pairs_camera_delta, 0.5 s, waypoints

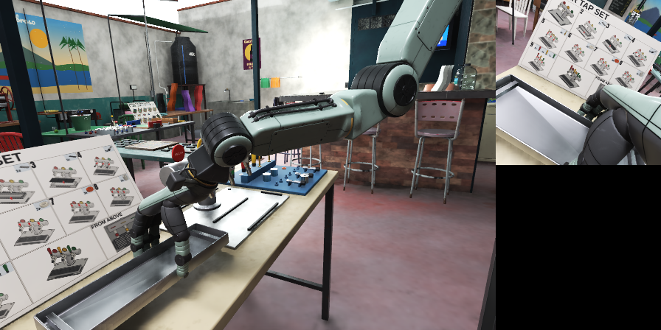R -163 174 540, -6 99 12, -84 -12 52, 93, tips 20 0 149, 27 112 150, 5 113 150, -16 112 146. Base. Camera 1149, -4 -97 -25

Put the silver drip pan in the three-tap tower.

position x=+51 y=-65 z=+49 rotation rx=-0.1 ry=-0.3 rz=+1.4 grip=-15 thumb thumb_x=-1 thumb_y=+44 thumb_z=-4 index index_x=+0 index_y=-24 index_z=+0 middle middle_x=+1 middle_y=-14 middle_z=-1 ring ring_x=+0 ring_y=-7 ring_z=+1
